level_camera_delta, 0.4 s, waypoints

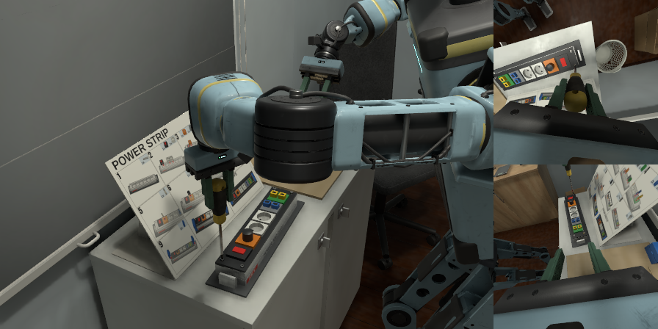R 161 503 1186, -37 62 -70, -89 0 46, 46. L -69 537 778, 0 100 -1, -83 -1 -56, 33. Base. Camera 753, -1 51 86, 100 2 0

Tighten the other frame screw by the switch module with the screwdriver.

R500500500501501499500 L500497500500499500467 B500500500
